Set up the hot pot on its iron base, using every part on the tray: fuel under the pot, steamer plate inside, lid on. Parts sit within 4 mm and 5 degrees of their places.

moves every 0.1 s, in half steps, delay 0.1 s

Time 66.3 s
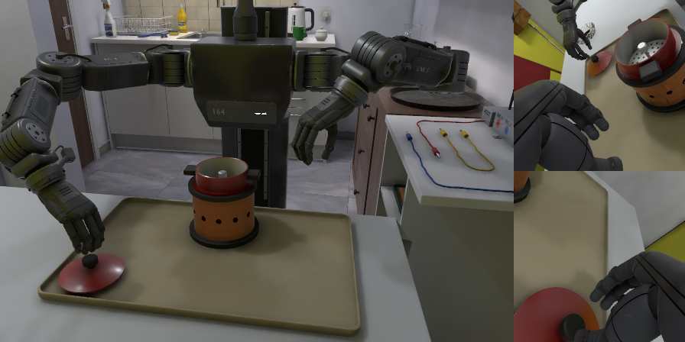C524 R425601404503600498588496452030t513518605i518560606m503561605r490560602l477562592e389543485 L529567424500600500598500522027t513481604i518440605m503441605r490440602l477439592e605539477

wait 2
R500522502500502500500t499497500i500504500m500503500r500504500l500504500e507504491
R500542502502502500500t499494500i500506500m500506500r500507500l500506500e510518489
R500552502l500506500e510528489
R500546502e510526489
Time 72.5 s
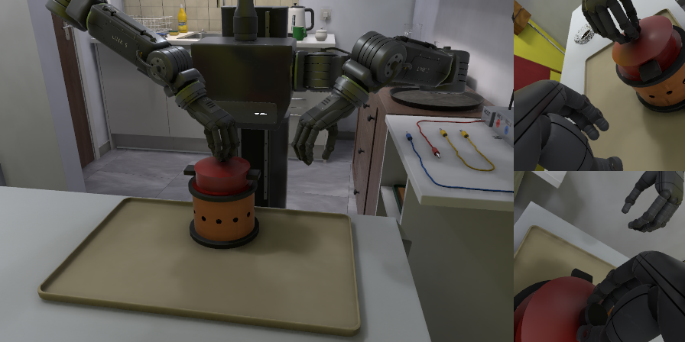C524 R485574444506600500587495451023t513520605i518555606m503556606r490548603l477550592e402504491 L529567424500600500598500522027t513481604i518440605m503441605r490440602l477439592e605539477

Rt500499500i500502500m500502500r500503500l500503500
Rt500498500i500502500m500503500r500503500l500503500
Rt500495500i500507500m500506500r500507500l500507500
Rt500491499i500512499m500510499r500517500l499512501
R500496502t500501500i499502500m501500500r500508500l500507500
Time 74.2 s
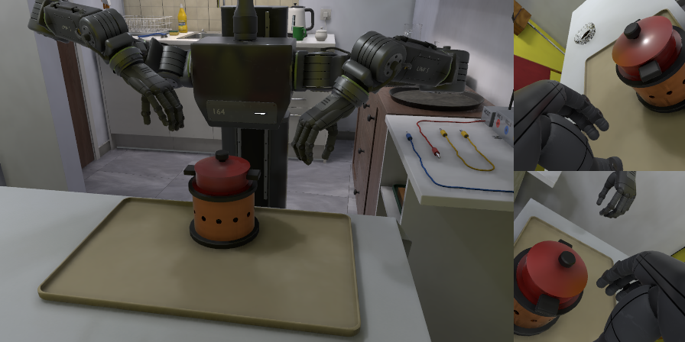C524 R452557445507600500587494451070t513498605i518581605m503581605r489581602l477581589e380514509 L529567424500600500598500522027t513481604i518440605m503441605r490440602l477439592e605539477

R410502505
R435510504
R465512503
R486506502
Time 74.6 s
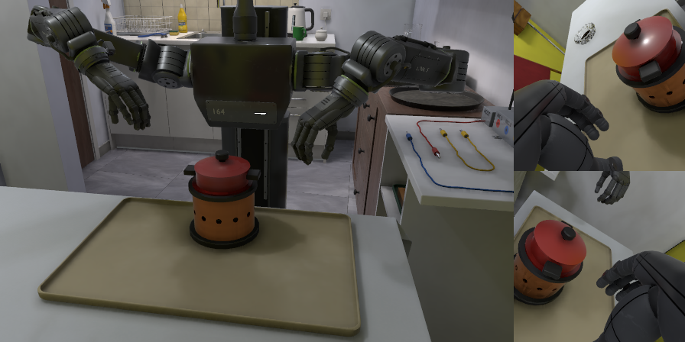C524 R437558446507600500587494452070t513498605i518581605m503581605r489581602l477581589e374520517 L529567424500600500598500522027t513481604i518440605m503441605r490440602l477439592e605539477

hold
hold
hold
hold
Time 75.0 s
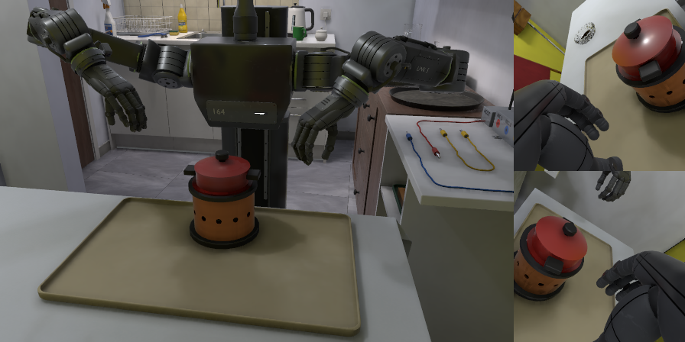C524 R436558446506600500587495451070t513498605i518581605m503581605r489581602l477581589e373521518 L529567424500600500598500522027t513481604i518440605m503441605r490440602l477439592e605539476

hold
hold
hold
hold
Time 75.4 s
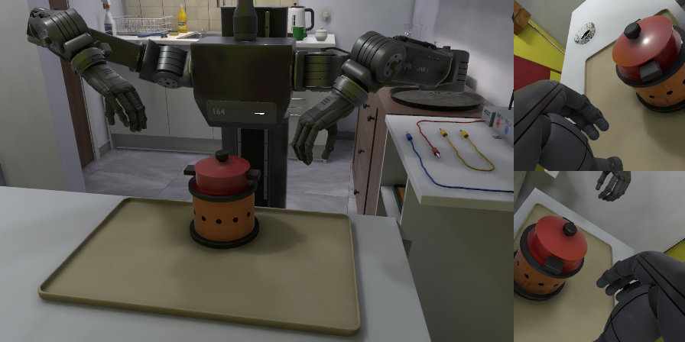C524 R436558446506600500587495451070t513498605i518581605m503581605r489581602l477581589e373521518 L529567424500600500598500522027t513481604i518440605m503441605r490440602l477439592e605539476

done
